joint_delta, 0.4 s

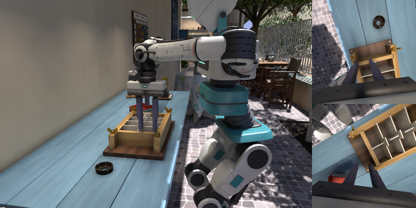R joints 102 8 -96 87 -78 86 -52, 437 22 100, 0 0 -100, 77 63 0, 42. L joints 121 64 -119 109 102 -86 111, 423 330 100, 0 1 -100, 94 -34 -1, 42. Torso joints 286. Base. Camera 440 1127 403, -6 -96 -26, -100 6 -1

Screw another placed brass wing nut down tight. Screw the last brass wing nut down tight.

R486457503396495511390501 L516571502550483473543501 B500500500
